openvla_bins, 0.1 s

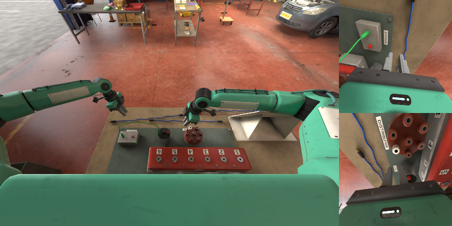R 94 55 660, -26 58 77, 0 80 -60, 17. L -282 -2 713, 26 66 71, 6 -74 67, 17. Base. Head 0 53. Camera 709, 0 -60 -80

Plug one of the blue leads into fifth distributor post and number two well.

147 125 136 128 144 117 40 143 119 132 128 113 139 41 128 128 128 128 128
